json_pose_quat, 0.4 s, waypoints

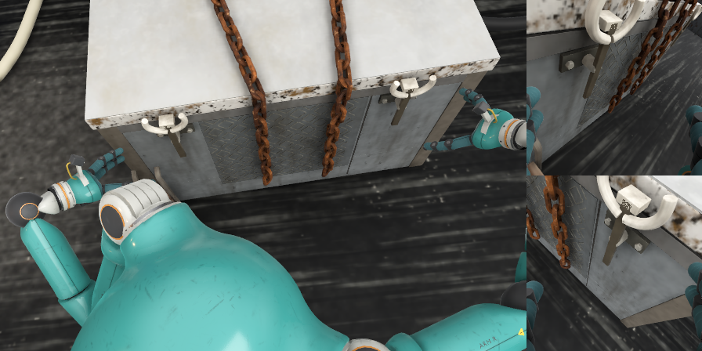R 757 -98 578, 17 74 -65, 96 1 27, 126, tips 0 -75 145, 12 74 146, -12 74 147. L 213 408 558, 89 -19 -42, -6 -95 31, 126, tips 0 76 146, 12 -74 147, -12 -74 146. Camera 132 -123 1418, 28 30 -91, 64 -77 -6
{"right": {"position": [0.757, -0.098, 0.578], "rotation": [0.197, -0.600, -0.682, -0.368], "gripper": 0.126, "thumb": [0.000, -0.075, 0.145], "index": [0.012, 0.074, 0.146], "middle": [-0.012, 0.074, 0.147]}, "left": {"position": [0.213, 0.408, 0.558], "rotation": [0.148, 0.842, 0.056, 0.516], "gripper": 0.126, "thumb": [0.000, 0.076, 0.146], "index": [0.012, -0.074, 0.147], "middle": [-0.012, -0.074, 0.146]}}

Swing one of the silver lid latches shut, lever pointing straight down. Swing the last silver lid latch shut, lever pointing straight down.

{"done": true}
